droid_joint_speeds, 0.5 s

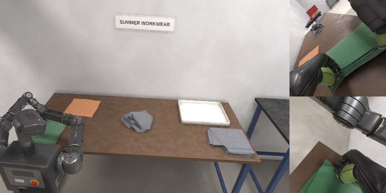R joints 95 -11 -87 71 98 -57 -8, 399 253 44, 1 0 -100, 2 100 0, 0, tips 18 45 122, 21 61 126, 4 58 125, -13 54 122, -27 55 109. L joints 83 33 -58 47 104 -97 -75, 583 249 43, 0 -1 -100, 2 100 -1, 0, tips 18 -47 122, 19 -62 126, 3 -55 124, -12 -52 122, -28 -55 109. Torso joints 235. Base. Camera -751 -650 1154, 85 5 -52, 9 -100 5

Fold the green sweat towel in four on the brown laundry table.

[-0.05, -0.08, -0.02, -0.09, -0.03, 0.02, -0.03, 1.00, 0.000, 0.000, 0.000, 0.000, 0.000, 0.000, 0.000, 0.000, 0.000, 0.000, 0.000, 0.000, 0.000, 0.000, 0.000, -0.03, 0.02, 0.01, -0.05, -0.01, 0.00, -0.08, 1.00, 0.000, 0.000, 0.000, 0.000, 0.000, 0.000, 0.000, 0.000, 0.000, 0.000, 0.000, 0.000, 0.000, 0.000, 0.000, 0.000, 0.000, 0.000, 0.000]
